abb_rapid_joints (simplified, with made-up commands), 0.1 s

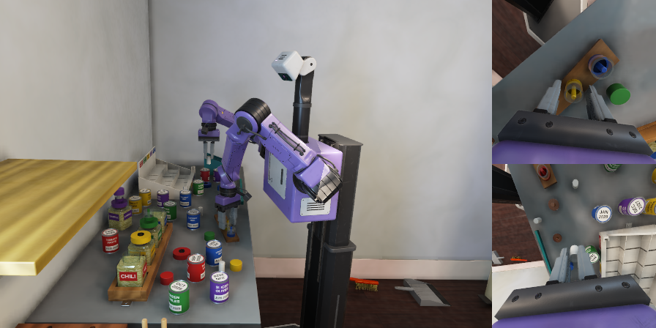R joints 97 99 111 128 48 147 -107, 325 -396 233, 0 0 -100, 99 -17 0, 18. L joints 137 -15 55 112 -33 -46 45, 293 -81 35, 0 -1 -100, 83 55 -1, 49. Torso joints 724. Base. Camera 548 1180 627, -24 -94 -26, -97 24 4
T_ROB_R: MoveAbsJ [96.9,98.8,110.8,128.2,47.9,147.0,-107.2], v10, fine, tool0;
T_ROB_R: g_MoveTo 18.3;
T_ROB_L: MoveAbsJ [136.7,-14.5,55.0,112.2,-33.2,-45.9,44.8], v10, fine, tool0;
T_ROB_L: g_MoveTo 48.9;
Set_torso [724.4];
Set_base [0.0,0.0,0.0];

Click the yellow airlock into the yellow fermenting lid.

T_ROB_R: g_MoveTo 14.3;
T_ROB_L: MoveAbsJ [136.3,-14.9,54.7,112.2,-34.2,-45.2,45.3], v50, fine, tool0;
Set_base [0.1,0.0,0.0];
